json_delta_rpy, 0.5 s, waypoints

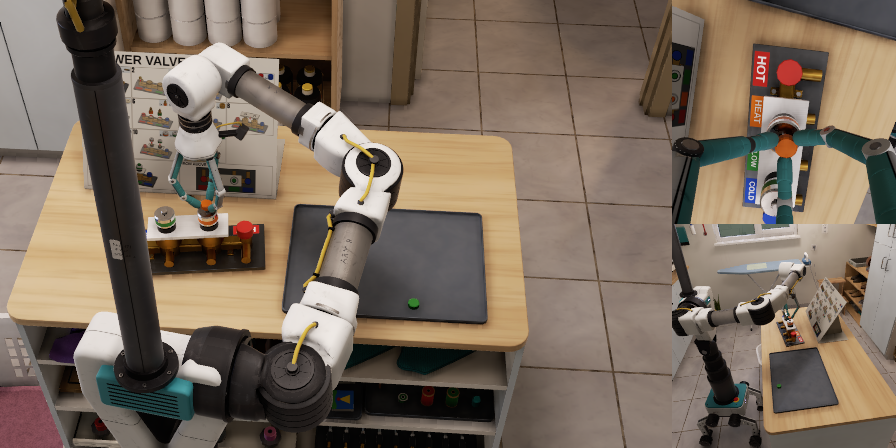R 528 98 147, 0 0 -100, -99 13 0, 17, tips 0 -13 199, 14 8 199, -13 8 199. Base. Camera -690 -415 1495, 66 14 -74, 21 -98 1

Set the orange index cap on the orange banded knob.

{"arm": {"position": {"x": 2.3, "y": 1.1, "z": -7.8}, "grip": 0.01, "thumb": {"thumb_x": 0.0, "thumb_y": 8.0, "thumb_z": -3.0}, "index": {"index_x": -16.0, "index_y": -7.0, "index_z": -6.0}, "middle": {"middle_x": 14.6, "middle_y": -6.8, "middle_z": -5.0}}, "base": {"forward": 0.0, "left": 0.2, "turn_left": 0.0}}
